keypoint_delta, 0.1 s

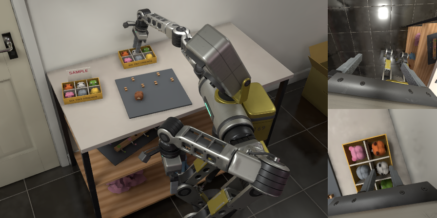R -143 1169 1710, -24 97 -3, -33 -5 94, 37. L 28 961 696, 0 100 0, -21 0 98, 110. Base. Camera 2028, 1 69 72, 100 -1 0

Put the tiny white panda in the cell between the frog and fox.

R512460493508501500507502500 L500500500 B500500500
